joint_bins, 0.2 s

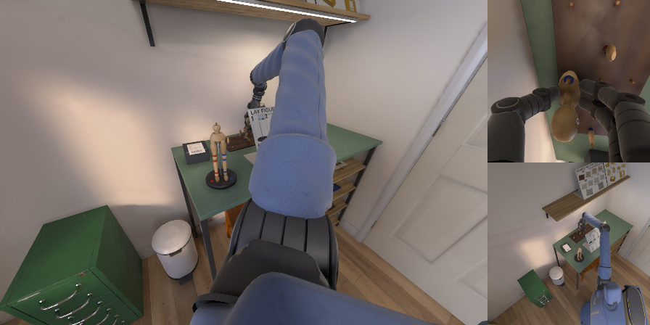R joints -1 123 -51 62 -35 62 -53, 384 -1125 71, 24 11 -96, -69 72 -9, 30, tips 0 -26 176, 15 26 178, -15 27 178. Torso joints 522. Base. Head -72 32. Camera 80 -95 460, 26 -80 -54, -95 -31 0

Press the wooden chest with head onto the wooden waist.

128 128 128 128 128 128 128 24 128 130 127 128 124 127 128 125 127 128 128 128 128 128 128
